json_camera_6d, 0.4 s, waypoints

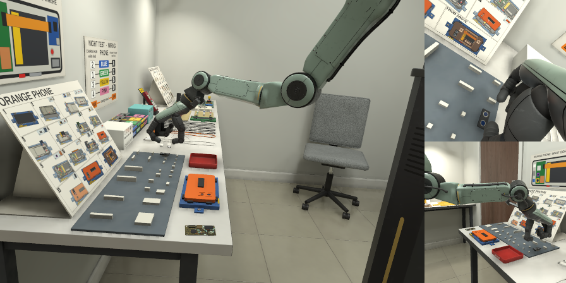R -169 8 1105, -7 96 27, -99 -9 7, 23, tips 22 27 129, 23 86 130, 8 53 89, -13 48 79. Base. Camera 376, 8 -96 -27
{"arm": {"position": [-0.169, 0.008, 1.105], "rotation": [-0.093, 0.260, -0.961, -0.993, -0.094, 0.071], "gripper": 0.023, "thumb": [0.022, 0.027, 0.129], "index": [0.023, 0.086, 0.130], "middle": [0.008, 0.053, 0.089], "ring": [-0.013, 0.048, 0.079]}, "base": [0.000, 0.000, 0.000]}

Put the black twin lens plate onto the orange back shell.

{"arm": {"position": [-0.176, 0.017, 1.118], "rotation": [-0.095, 0.264, -0.960, -0.993, -0.100, 0.071], "gripper": 0.023, "thumb": [0.023, 0.027, 0.129], "index": [0.023, 0.086, 0.130], "middle": [0.008, 0.052, 0.090], "ring": [-0.014, 0.048, 0.079]}, "base": [0.000, 0.000, 0.000]}
